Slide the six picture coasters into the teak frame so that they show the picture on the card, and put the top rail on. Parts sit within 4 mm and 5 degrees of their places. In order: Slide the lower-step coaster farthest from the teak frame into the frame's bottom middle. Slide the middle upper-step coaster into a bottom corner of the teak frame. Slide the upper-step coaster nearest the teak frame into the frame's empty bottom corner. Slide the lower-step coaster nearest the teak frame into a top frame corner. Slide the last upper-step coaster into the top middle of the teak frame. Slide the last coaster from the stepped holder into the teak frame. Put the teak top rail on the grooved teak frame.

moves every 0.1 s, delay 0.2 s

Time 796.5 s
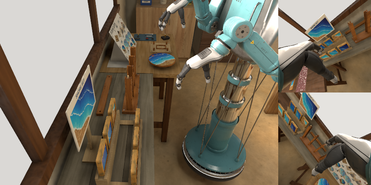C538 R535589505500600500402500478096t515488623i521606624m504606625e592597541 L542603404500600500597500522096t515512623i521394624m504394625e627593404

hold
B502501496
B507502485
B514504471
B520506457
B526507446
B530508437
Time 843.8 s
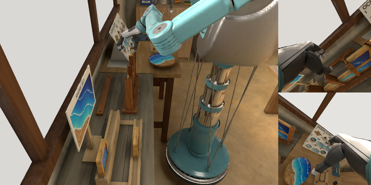C538 R529589577500600500404500529096t515488623i521606624m504606625e599594576 L477616488492600502600509495042t515481624i521424626m504425625e517567415

L492501445
L492501445
L491501445
L491501445499500499500e517477459
L492501446
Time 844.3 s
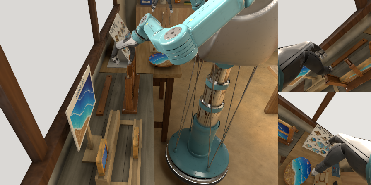C538 R529589577500600500404500529096t515488623i521606624m504606625e599594576 L473616458492600502600508496042t515481624i521424626m504425625e524560390

L492501445
L492502445
L491501445
L491502445
L491503445
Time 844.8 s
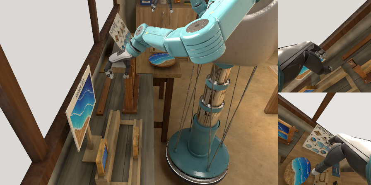C538 R529589577500600500404500529096t515488623i521606624m504606625e599594576 L469617429493600501600507496042t515481624i521424626m504425625e536547372

L492504445500500499500
L492504446
L492505446
L491506446499500500500
L491508446
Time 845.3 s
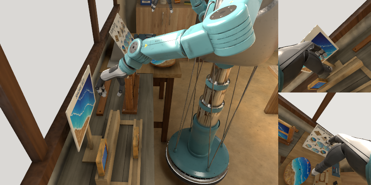C538 R529589577500600500404500529096t515488623i521606624m504606625e599594576 L465619400494600501600506495042t515481624i521424626m504425625e545538364

L492511446499500499500
L493513448
L493514455
L494515463
L495515468
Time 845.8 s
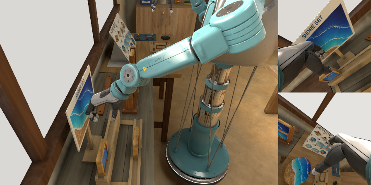C538 R529589577500600500404500529096t515488623i521606624m504606625e599594576 L461625376495600500600505495042t515481624i521424626m504425625e546537363

L495520472
L496524476
L497520486
L499514494
L500508498
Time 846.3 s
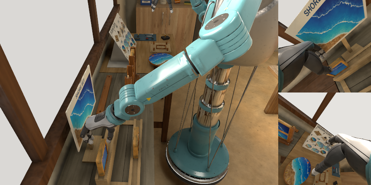C538 R529589577500600500404500529096t515488623i521606624m504606625e599594576 L459635362495600500600505495042t515481624i521424626m504425625e543546367

L501505499
hold
hold
hold
L500506501
L500513501t501497500i500504500m500503500
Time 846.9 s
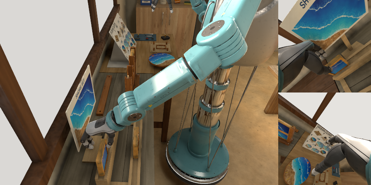C538 R529589577500600500404500529096t515488623i521606624m504606625e599594576 L459637362495600500600505495042t515481624i521424626m504425625e542548368

L500517501t501495500i500503500m500502500
L499518500t501489499i500506499m500503499
L499517500t500496500i500505500m500504500
L500515500t500497499i500504499m500502499
L501508499t500491498i500508498m500505499
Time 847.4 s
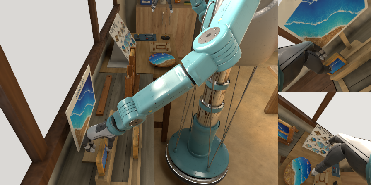C538 R529589577500600500404500529096t515488623i521606624m504606625e599594576 L459645362495600500600505495029t516474624i521430625m504428625e541556372

L501503500t500502500i501500500m500500501
Lt500495499i500503500m500502500
Lt500503501i500498501m500501500
Lt500496501i500505501m500507500
Lt500493501i500508500m500511500
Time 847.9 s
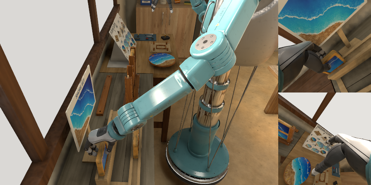C538 R529589577500600500404500529096t515488623i521606624m504606625e599594576 L459648362495600500600505495022t516470623i521434625m504432625e541558373

Lt500496499i500503499m500501500
Lt501487496i499509497m500504498
Lt502481492i499513495m500505497
L500499500t501482494
L500491500
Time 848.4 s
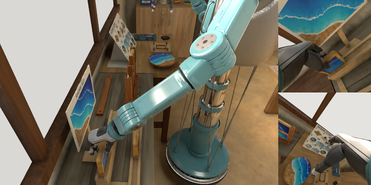C538 R529589577500600500404500529096t515488623i521606624m504606625e599594576 L459648362495600500600505495011t516465623i521439625m504438624e541558373

L500481500t501484495
L500470500
L500461504
L502454511
L504452518
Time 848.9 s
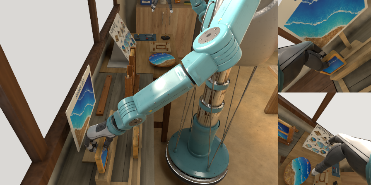C538 R529589577500600500404500529096t515488623i521606624m504606625e599594576 L459638362495600500600505495009t515464623i521440625m504439624e542547367

L506454528
L507458537
L508464544
L508470548
L508476552
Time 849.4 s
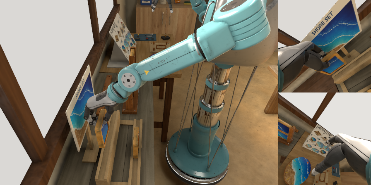C538 R529589577500600500404500529096t515488623i521606624m504606625e599594576 L462613378495600499600505495009t515464623i521440625m504439624e550531361

L509481554
L509486556
L509489556
L510492556
L510494556e478513513
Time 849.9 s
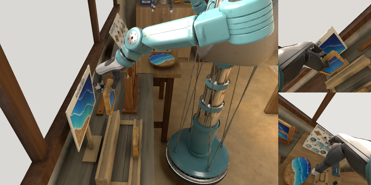C538 R529589577500600500404500529096t515488623i521606624m504606625e599594576 L466604404495600500600505495009t515464623i521440625m504439624e547532362

L510496557e474514517
L509497557
L510500557
L510500557
L510500557
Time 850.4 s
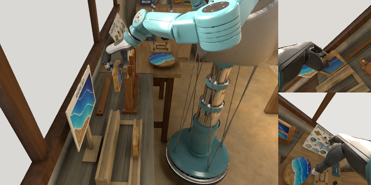C538 R529589577500600500404500529096t515488623i521606624m504606625e599594576 L471602434495600500600505495009t515464623i521440625m504439624e533542372

L510500556e470520540
L510500556e472518543
L509500557t502485495m501506498e474517547
L510500557e478516550
L510500556e482514551
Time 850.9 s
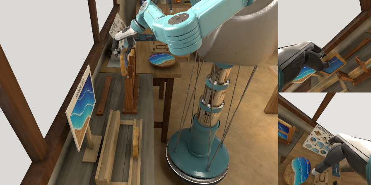C538 R529589577500600500404500529096t515488623i521606624m504606625e599594576 L476602467495600500600505495009t515464623i521440625m504439624e518552394

L509500551e486511548
L508500543e490508542
L506500530e495505530
L503499519e497502518
L502500510
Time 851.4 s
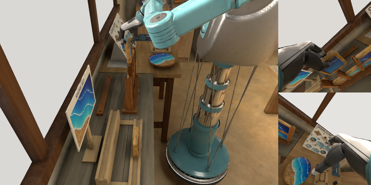C538 R529589577500600500404500529096t515488623i521606624m504606625e599594576 L480602490495600500600505495009t516464623i521440625m505439625e511558417

L501500505
hold
hold
hold
L500507500501498502500
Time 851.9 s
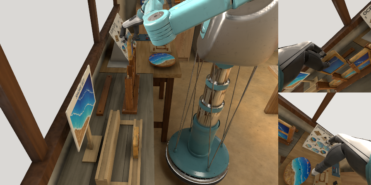C538 R529589577500600500404500529096t515488623i521606624m504606625e599594576 L481602494495600500600505495009t516464623i521440625m505439625e511558420

L500515500501497504500m500507497
L501517499
L501515499500499501500
L500514500
L500515501
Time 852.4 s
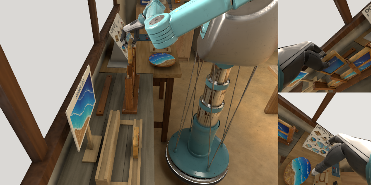C538 R529589577500600500404500529096t515488623i521606624m504606625e599594576 L481609494491600500600509498009t516464623i521440625m505439625e512562420

L500517500
L500521500
L500531499e506509502
L500538500e507511503
L500536500
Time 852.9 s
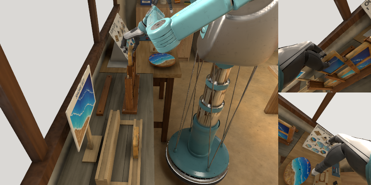C538 R529589577500600500404500529096t515488623i521606624m504606625e599594576 L481622494492600500600508498009t515464623i521440625m505439625e515566421

L500529500t501488496i500509497m500505497
L500521500t500496499i500503499m500502499
L500515500t500501500i500499500m500499500
L500508500t500501500i500499500m500499500
Lt500501500i500498500m500498500
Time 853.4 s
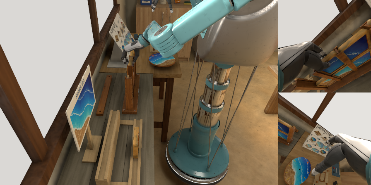C538 R529589577500600500404500529096t515488623i521606624m504606625e599594576 L481635494491600500600509499011t515465624i521439625m505438625e518571422

L500501500t500502500i500497500m500497500
Lt500507500i500494500m500494500
Lt500514500i500488500m500489500
Lt500513500
Lm500493501
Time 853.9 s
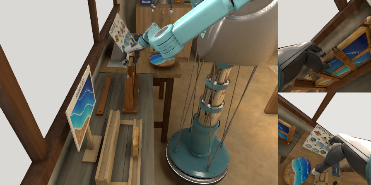C538 R529589577500600500404500529096t515488623i521606624m504606625e599594576 L481635494491600501600509498025t515472624i521432625m505432624e519572423

hold
hold
L500492500
L500481499
L500468493i500499501e492486489
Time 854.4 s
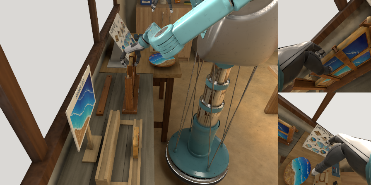C538 R529589577500600500404500529096t515488623i521606624m504606625e599594576 L481634494491600500600509498041t515481624i521425625m504425625e518571422

L501459484e490480480
L502462471
L503475457
L504488447
L504497444500501499500e515483447
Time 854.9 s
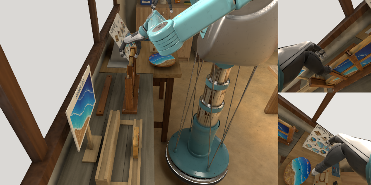C538 R529589577500600500404500529096t515488623i521606624m504606625e599594576 L482617483491600501600509498042t515481624i521424626m504425625e516563409

L504500444e519480448
L504501444e523479451
L504502444499500499500e526477453
L504502443
L504502444500501499500
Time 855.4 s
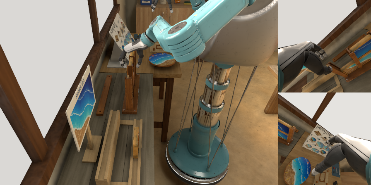C538 R529589577500600500404500529096t515488623i521606624m504606625e599594576 L484616450492600500600508497042t515481624i521424626m504425625e527553382

L503503444500501499500
L503505444
L503508444500500499500
L504513445
L504517447500501499500
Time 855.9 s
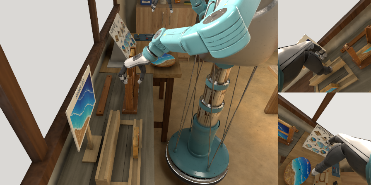C538 R529589577500600500404500529096t515488623i521606624m504606625e599594576 L486619423493600501600507496042t515481624i521424626m504425625e545538364

L504523450
L503529453
L502536459500500499500
L502543466
L502544477
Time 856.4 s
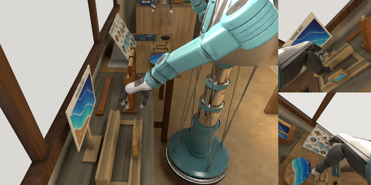C538 R529589577500600500404500529096t515488623i521606624m504606625e599594576 L488635395495600501600505495042t515481624i521424626m504425625e551533360

L501541487
L501531494
L501520498
L500510500
L499505500
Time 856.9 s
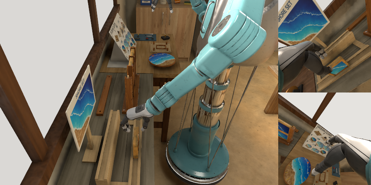C538 R529589577500600500404500529096t515488623i521606624m504606625e599594576 L489651390495600501600505495042t515481624i521424626m504425625e548544364

L499502500
L500501500
hold
hold
L500506500
L500513500t500498501i500504500m500503500e493508506
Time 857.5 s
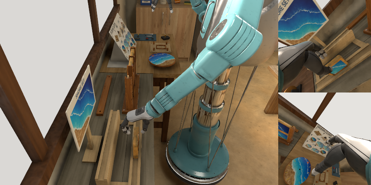C538 R529589577500600500404500529096t515488623i521606624m504606625e599594576 L489652390495600501600505495042t515481624i521424626m504425625e547545364

L500517500t500498500i500504499m500501499e493512507
L499517500t501492499i499507499m500503499
L501517500t500496500i500505500m500504500
L499514500t500497500
L500509500t500498500m500504500
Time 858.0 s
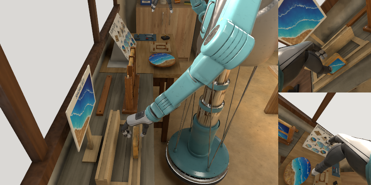C538 R529589577500600500404500529096t515488623i521606624m504606625e599594576 L489660390495600501600505495033t515477624i521430625m505427625e545551367

Lt500496499i500504499m500501499
Lt501488498i499508498m500503499
Lt500498501i500502500m500504501
Lt499495501i500503501m500509501
Lt499498501i500502501m500510501
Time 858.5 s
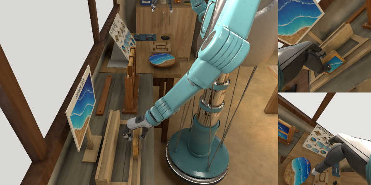C538 R529589577500600500404500529096t515488623i521606624m504606625e599594576 L489663390495600501600505495018t516468623i521437624m505433625e545553368

Li500505500m500505500
Lt500496500i500505500m500504500
Lt500496499i500503499m500502499
Lt501488496i500507497m500505497
Lt502481493i499512495m500507496
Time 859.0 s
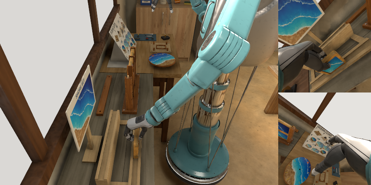C538 R529589577500600500404500529096t515488623i521606624m504606625e599594576 L489663390495600501600505495012t515468625i521440626m505440626e545553368

L500499500t502481493
L500491500i499512496m500508497
L500482500
L500471500
L500462501i500513495
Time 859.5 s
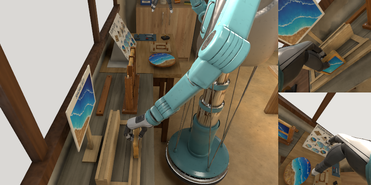C538 R529589577500600500404500529096t515488623i521606624m504606625e599594576 L489660390495600501600505495009t515465624i521441625m504441625e545550367

L500453504
L499447507
L498445510
L498447515
L498449521
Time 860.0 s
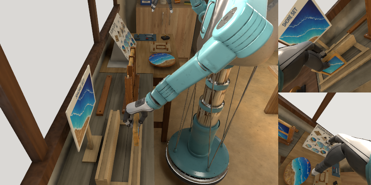C538 R529589577500600500404500529096t515488623i521606624m504606625e599594576 L489637392495600500600505495009t515465624i522441625m504441625e552533360

L497452527
L496457534
L495462540
L495469546
L495476550
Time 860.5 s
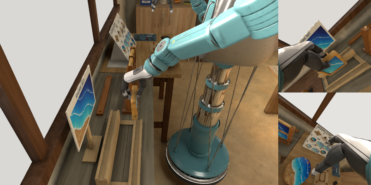C538 R529589577500600500404500529096t515488623i521606624m504606625e599594576 L487612406495600500600505495009t515465624i522441625m504441625e555526359

L494484553500500500500
L494490554e463529522
L494495556e459529529
L494498556
L494500556
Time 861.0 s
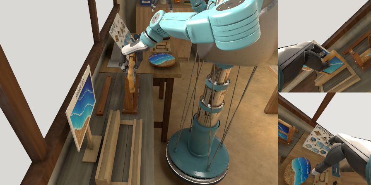C538 R529589577500600500404500529096t515488623i521606624m504606625e599594576 L484602433495600500600505495009t515465624i522441625m504441625e538539368

L493501555
L494500549
L496500539
L498500527e485507524
L499500516
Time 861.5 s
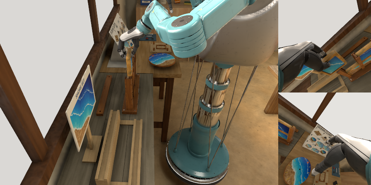C538 R529589577500600500404500529096t515488623i521606624m504606625e599594576 L480602463495600500600505495009t515465624i522441625m504441625e521553389

L499500508
L499499504
hold
hold
hold
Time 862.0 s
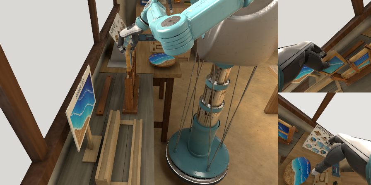C538 R529589577500600500404500529096t515488623i521606624m504606625e599594576 L480602467495600500600505495009t515465624i522441625m504441625e519553393

L499507500499498502500
L499515500498497504500
L499517500499497503500
L500515500
L500514500
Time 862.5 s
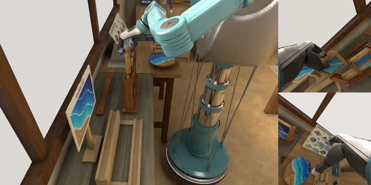C538 R529589577500600500404500529096t515488623i521606624m504606625e599594576 L479608467491600499600509499009t515465624i522441625m504441625e519556395

L500515499
L500517500
L500521500
L500531500e504510504
L500538500500500501500e505513506
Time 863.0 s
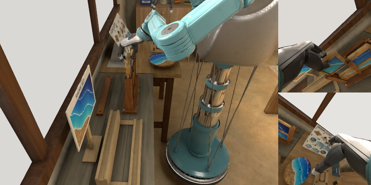C538 R529589577500600500404500529096t515488623i521606624m504606625e599594576 L479616467492600499600508499009t515465624i522441625m504441626e521560396

L500536500e505513506
L500530500t502486495i498509496m500507497
L500522500500500500500t501495499i499503499m500502499
L500515499t500501500i500499500m500499500
L500507500i501498500m500498500
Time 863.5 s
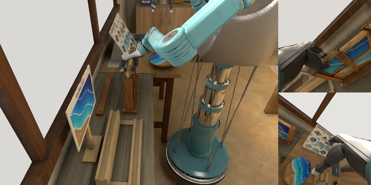C538 R529589577500600500404500529096t515488623i521606624m504606625e599594576 L479634467491600498600509499010t515467624i521441625m504440626e523566399

L500503500t500501500i501498500m500498500
Lt500502500i501497500m500497500
Lt500505500i500494500m500493500
Lt501512500i500489501m500489500
Lt501512500i499488500m500488499
